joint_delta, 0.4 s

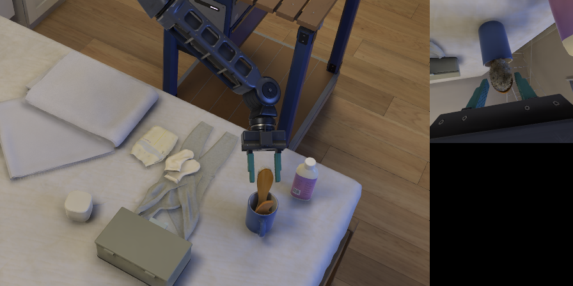R joints 11 78 59 110 15 -52 111, 844 381 146, 73 48 -48, -55 84 0, 56. Camera 1863 683 1548, -58 -26 -77, -48 87 7

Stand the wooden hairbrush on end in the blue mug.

R518482508544505480505500
